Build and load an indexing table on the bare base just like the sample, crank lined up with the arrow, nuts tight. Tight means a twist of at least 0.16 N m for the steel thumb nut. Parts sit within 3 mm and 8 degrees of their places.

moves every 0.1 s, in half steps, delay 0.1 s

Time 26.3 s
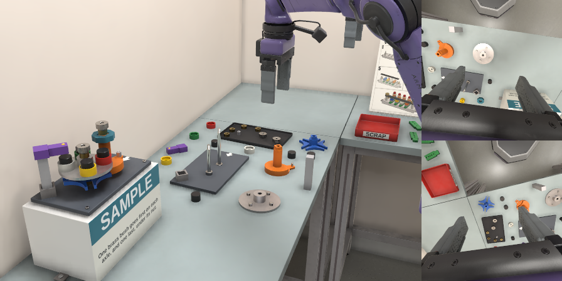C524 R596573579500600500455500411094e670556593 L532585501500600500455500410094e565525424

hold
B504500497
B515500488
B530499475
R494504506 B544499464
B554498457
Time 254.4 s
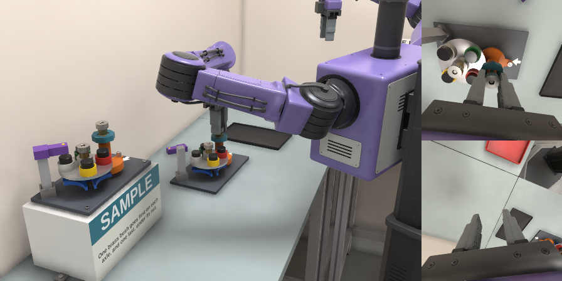C524 R596585651500600500513500401040e669563626 L500634564500600500569500572026e479569484

L500500500500604500500
L500500500500560500510
L500500500500524500508
hold
hold
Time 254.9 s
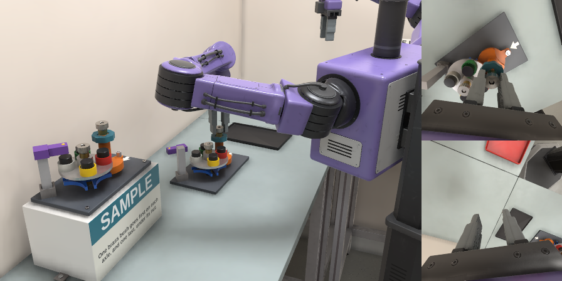C524 R596585651500600500513500401040e669563626 L500634564500600500594500533025e478572483

hold
hold
hold
hold
L501500498500494500500
L501500498500458500500
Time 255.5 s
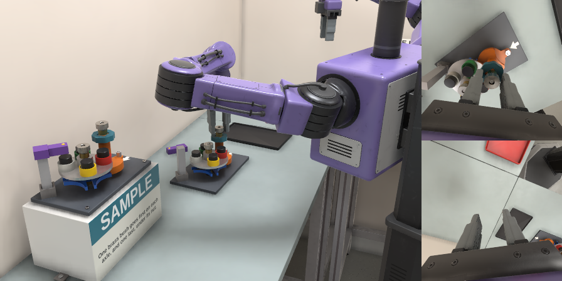C524 R596585651500600500513500401040e669563626 L500634564500600500594500534033e478572483

L501500498500414500500e504484501
L500500500500380500500
L500500500500366500500
L500500500500360500500e510468503
L500498500500358500500
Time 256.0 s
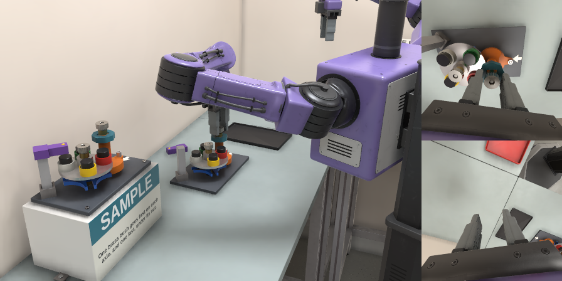C524 R596585651500600500513500401040e669563626 L500634564500600500547500588033e479567484

L500498500500358500500
L500498500500358500500e511464504
L500500500500358500500
L500500500500358500500
L500500500500358500500e516462508
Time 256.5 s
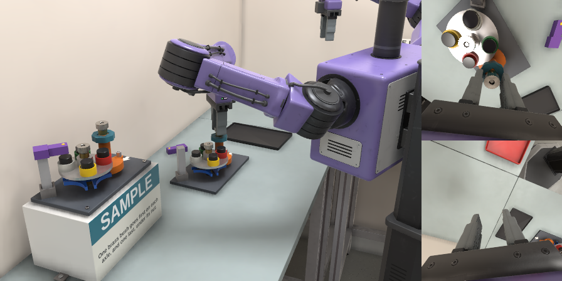C524 R596585651500600500513500401040e669563626 L501634564500600500453500588033e482560484

L500500500500358500500
L500500500500358500500
L500498500500358500500e523458507
L500498500500358500500
L500498500500358500500
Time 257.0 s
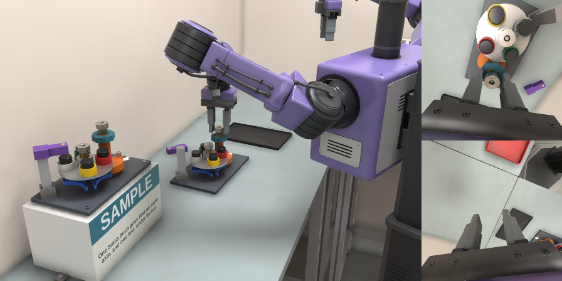C524 R596585651500600500513500401040e669563626 L501634564500600500400500510033e486552486

L498500499500358500500e530452512
L498500499500358500500
L501500498500358500500e535452514
L500500500500358500500
L500498500502358501500e546450519
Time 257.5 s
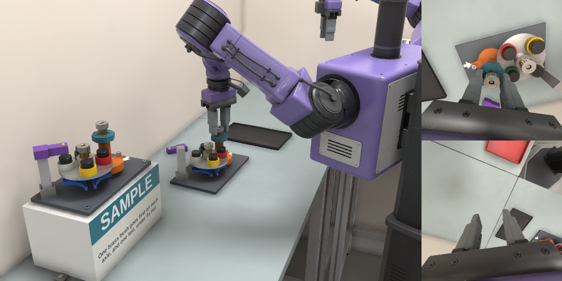C524 R596585651500600500513500401040e669563626 L501634564500600500436500423033e493542489

L500498500502358501500
L500498500500358500500e553452524
L498500499500364500500
L498500499500402500500
L498500499502444501483
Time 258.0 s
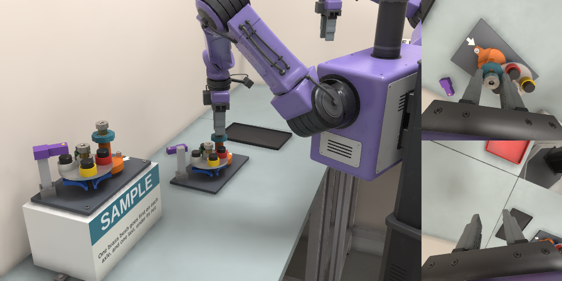C524 R596585651500600500513500401040e669563626 L500634564500600500524500403033e504532495

hold
hold
L500500500500498500500
hold
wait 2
L500500500500546500500e475518487
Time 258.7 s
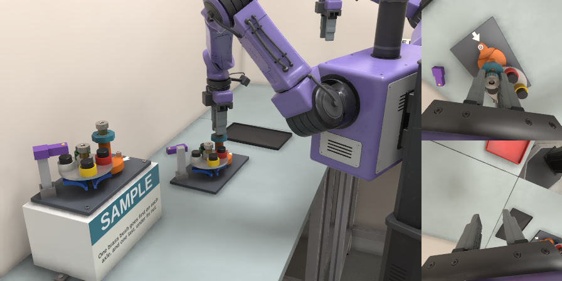C524 R596585651500600500513500401040e669563626 L500634564500600500533500406025e505531495

L500500500500592500500
L500500500500630500500e440548470
L500500500500642500500
L500500500500648500500e442556472
L500500500500648500500
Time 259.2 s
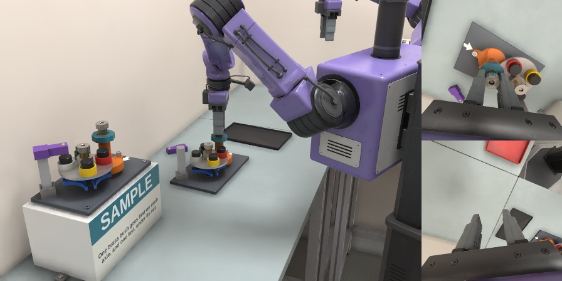C524 R595585651500600500513500401040e669563626 L500634564500600500467500406025e495539490

L500500500500648500500e451558477
L500500500500648500500
L500500500500648500500e461558485
L500500500500650500500
L500500500500650500500e468554488
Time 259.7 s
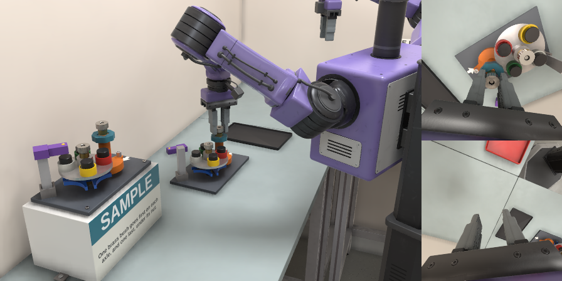C524 R596585651500600500513500401040e669563626 L500634564500600500402500479025e487550486

L500500500500650500500
L500500500500648500500e475548492
L500500500500648500500
L500500500499648502500e480546496
L500500500500650500500
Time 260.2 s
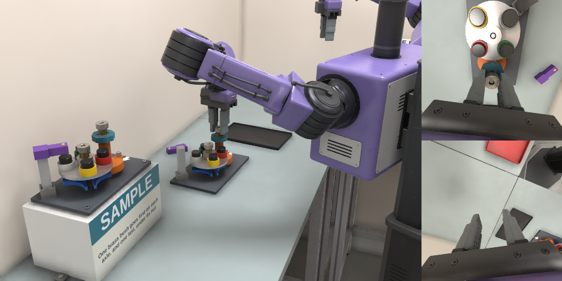C524 R596585651500600500513500401040e669563626 L500634564500600500432500573025e482559485

L500500500500650500500
L500500500500650500500e487540496
L500500500500650500500
L500500500500644500500
L500500500500472500500e502492501
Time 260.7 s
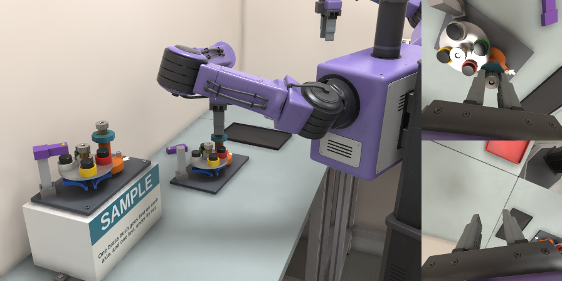C524 R596585651500600500513500401040e669563626 L500634564500600500527500596027e479567484

hold
hold
hold
hold
L500500500500510500500
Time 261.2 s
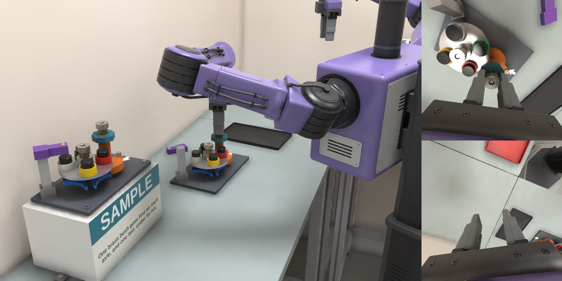C524 R596585651500600500513500401040e669563626 L500634564500600500506500600026e480565484

L500500500500530500500
L500500500500544500500
L500500500500550500500
L500500500500550500500
L500500500500548500500
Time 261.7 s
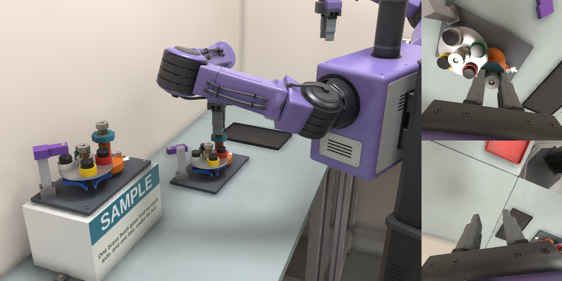C524 R596585651500600500513500401040e669563626 L500634564500600500527500596026e480566484

L500500500500536500500
hold
hold
hold
hold
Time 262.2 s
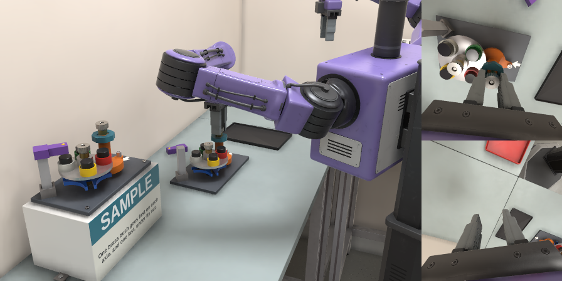C524 R596585651500600500513500401040e669563626 L500634564500600500544500590025e479567484

hold
L500500500500502500510
hold
hold
hold
L500490500e499504497
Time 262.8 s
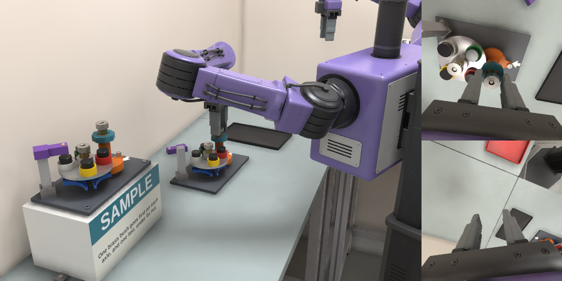C524 R596585651500600500513500401040e669563626 L500634564500600500545500589035e479567484

L500472500
L499456502500492500500
L496448505500478500500
L490456511500458500500
L484472516500438500500
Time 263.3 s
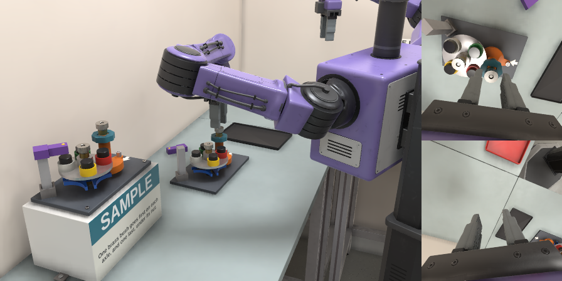C524 R596585651500600500513500401040e669563626 L500627565500600500536500593035e480564484

L480490521500422500507e510478516
L477500524500412500500e508480520
L477504526500406500500e510482522
L474504527500404500500
L477506526500404500500
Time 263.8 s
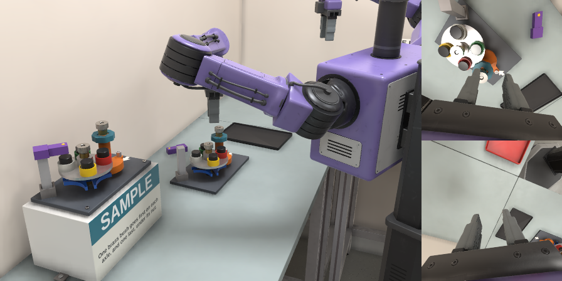C524 R596585651500600500513500401040e669563626 L495626570500600500478500598042e482559488

L474506527500404500500
L474508527502404501500e513480525
L474512527502404501500e512482527
L477516526500404500500e512486529
L477520526500404500500e513486532
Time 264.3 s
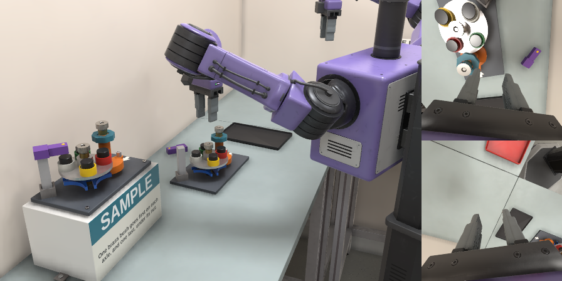C524 R596585651500600500513500401040e669563626 L490628575500600500423500563042e485555493

L477522526500404500500e514488534
L474524527499404502500e516486535
L474524527500404500500e518488535
L474526527500402500500e517490537
L475526525502402501500e517492537
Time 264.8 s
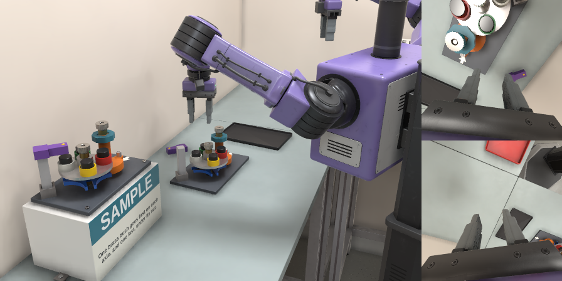C524 R596585651500600500513500401040e669563626 L486633580501600500400501502042e488553500

L475526525501404503500e519492538
L475526525499404502500e520494540
L477526526500404500500e520498542
L476526528500404500500e520500542
L476526528502404501500e520502542
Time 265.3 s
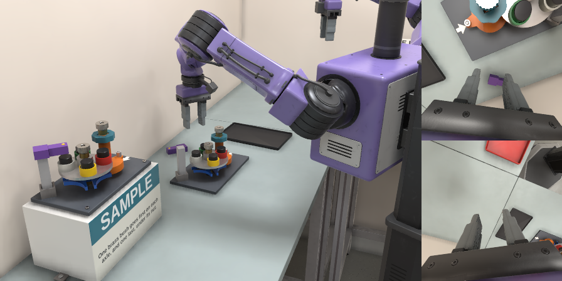C524 R596585651500600500513500401040e669563626 L481638586500600499421500439042e492552509

L476526528502404501500e520504542
L475526525502404501500e520506542
L475526525500404500500e522510543
L475526525500404500500e522514543
L476526528500404500500e522516543
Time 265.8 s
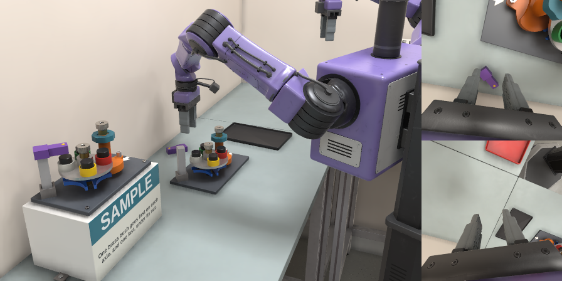C524 R596585651500600500513500401040e669563626 L476643591501600500476500403042e496553517

L477526526499404502500e520520542
L479526525499412502500
L480528521501424503500
L486532517502442501500
L490538511502462501500
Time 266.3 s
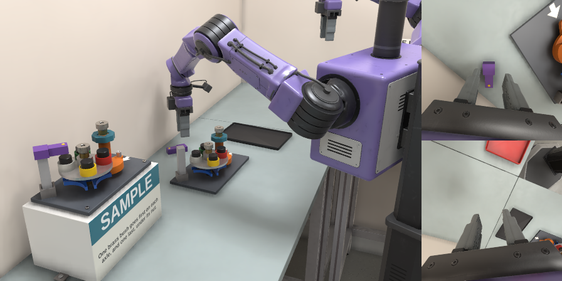C524 R596585651500600500513500401040e669563626 L472649596500600500533500406042e499558525

L494536504
hold
hold
hold
hold
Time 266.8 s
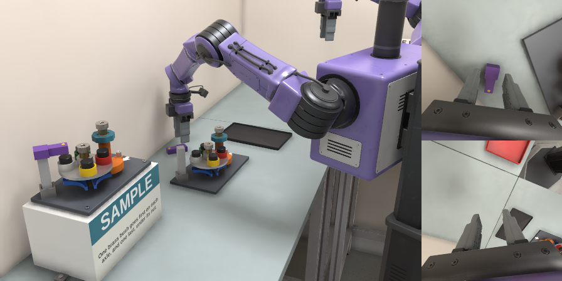C524 R596585651500600500513500401040e669563626 L471653596500600500541500409042e500560527

L499510497500498500500
L497522497
L495536496
L497544497500498500500
L499542497
L500536500
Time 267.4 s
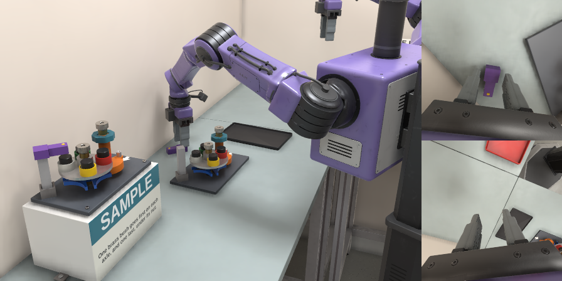C524 R596585651500600500513500401040e669563626 L470659596500600500542500409042e499564528

L500522500
hold
hold
L500502500500500500475
hold
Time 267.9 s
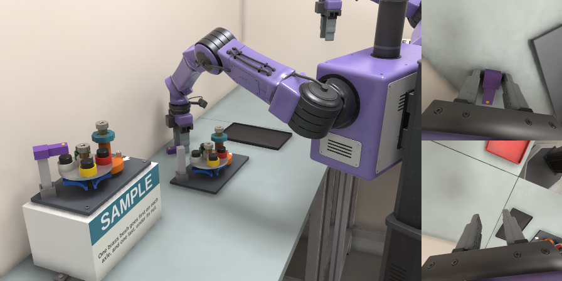C524 R596585651500600500513500401040e669563626 L470663596500600500542500409037e499566529

hold
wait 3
L499484497500502500500
L499466496500506500500
L500452487502522501500
L502448475500540500500e486460460
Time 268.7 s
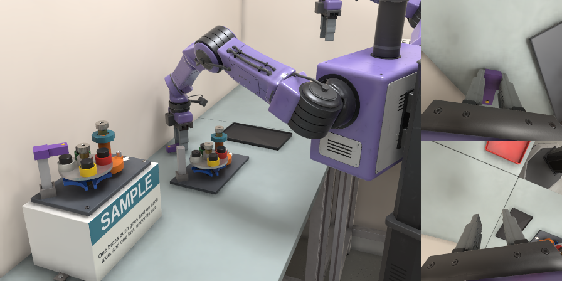C524 R596585651500600500513500401040e669563626 L470659595500600500539500408027e499563528

L502450463500562500500
L502454454500578500500
L502458450500588500500
L503460446498592499500
L503458446498594499500e471476429
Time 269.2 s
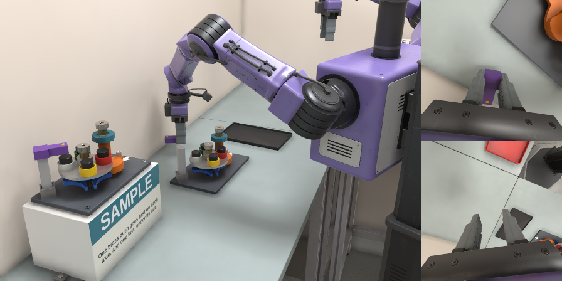C524 R596585651500600500513500401040e669563626 L471650587500600501489501401027e495555516

L504458444498594499500e469482427
L504460444500594500500e471486423
L504460444500594500500e474488424
L503460446500596500500e476492425
L503458446497596501500e478498425
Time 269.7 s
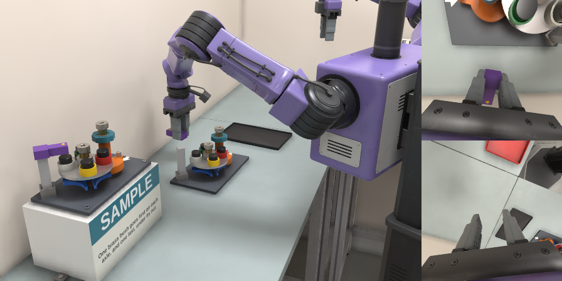C524 R596585651500600500513500401040e669563626 L471642576500600501431501428027e489551501

L501458446497596501500
L502460444497594501500
L504462444498594499500
L504466444498594499500
L503468446500594500500e484520427
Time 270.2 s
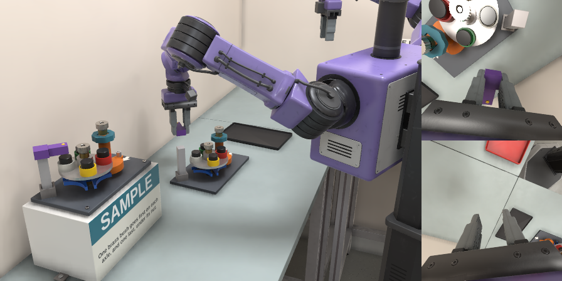C524 R596585651500600500513500401040e669563626 L472634565500600500401500486027e486552486

L501472446500596500500e486526428
L501478446500596500500e487530430
L502482444498596499500e490532434
L504486444498594499500
L504488444498594499500
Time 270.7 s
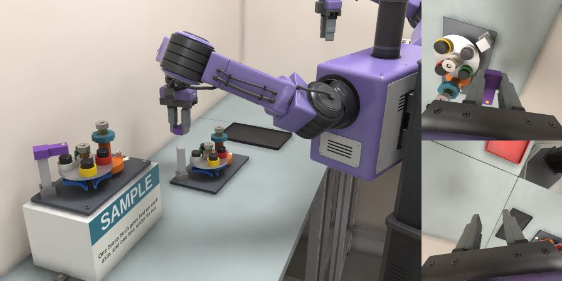C524 R596585651500600500513500401040e669563626 L472629554500600501413500550027e483558472

L503488446500594500500
L502488448500592500500
L502490454499582502500
L502496461497568501500
L502510473497546501500
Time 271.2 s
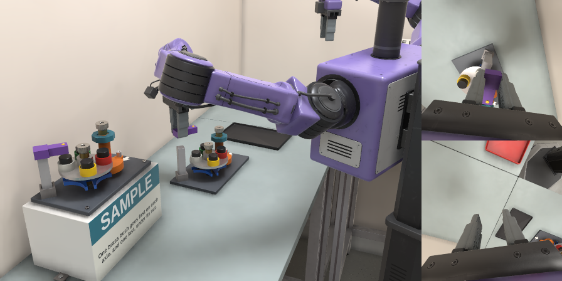C524 R596585651500600500513500401040e669563626 L473627544500600501456499590027e483564461

L501522484498528499500
L501522492500514500500
hold
hold
hold
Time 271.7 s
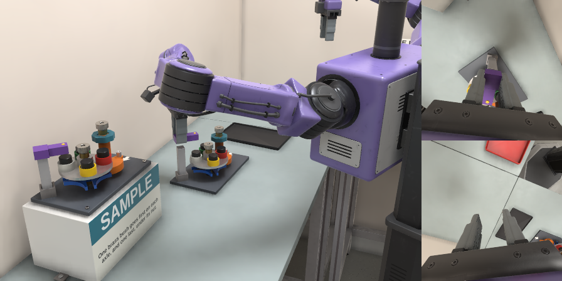C524 R596585651500600500513500401040e669563626 L473630542499600500468500595027e483566459

hold
L500502500
L501506503
L501510503499498497500
L502512501e497506503
L502512501e496510501
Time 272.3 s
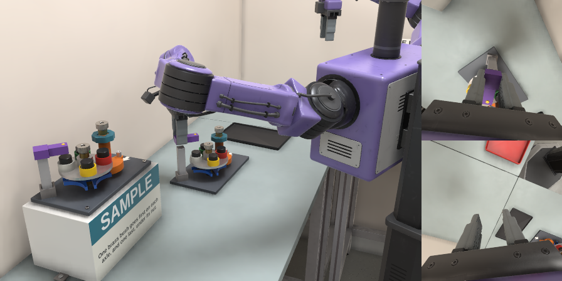C524 R596585651500600500513500401040e669563626 L473632542500600500468500595027e483566459

L500512500500500500500
L500512500
L500514500
L500514500
L500514500
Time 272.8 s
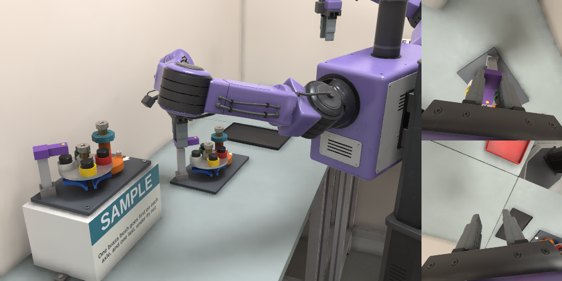C524 R596585651500600500513500401040e669563626 L473634542500600500468500595027e482568459

L500512500
L500514500
L500514500
L500514500
L502510501
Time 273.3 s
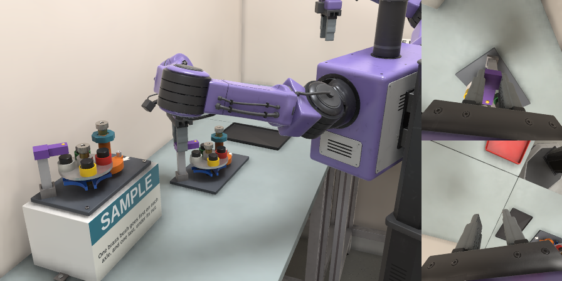C524 R596585651500600500513500401040e669563626 L473637542500600500468500595027e482568460

hold
hold
L501502498
hold
hold
L500502500500500500510
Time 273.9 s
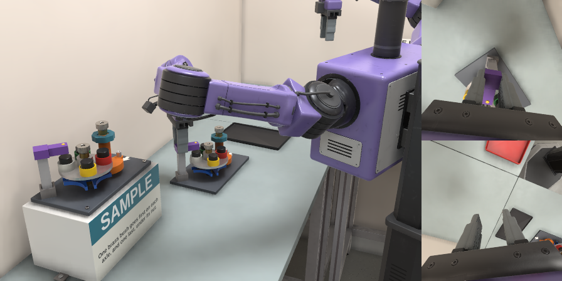C524 R596585651500600500513500401040e669563626 L473638542500600500468500595027e482569460

hold
hold
hold
L500496500
L500480500
L500460500
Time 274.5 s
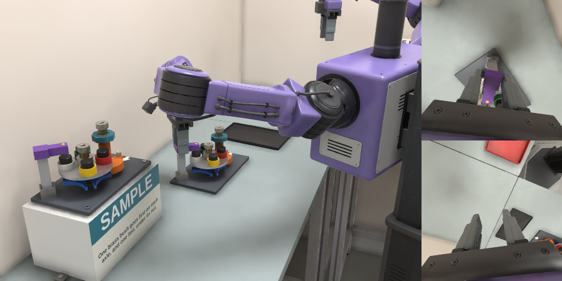C524 R596585651500600500513500401040e669563626 L473638542500600500468500595037e482568460

L506426506
L517398514
L539378530
L557372546500500500540e517432539
L568378556500500500540e519428551
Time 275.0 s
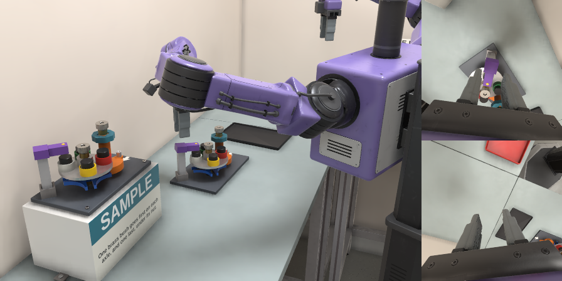C524 R595585651500600500513500401040e669563626 L477621545500600500468500595037e484560462

L570392557500500500540e522432556
L560418547500500500518
L544442533
L527466519
hold
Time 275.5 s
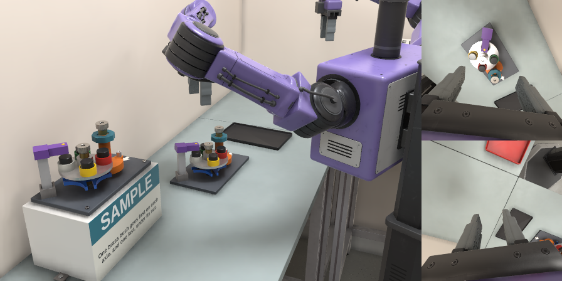C524 R596585651500600500513500401040e669563626 L488602554499600500467500595094e488549471

hold
hold
hold
L500500500
hold
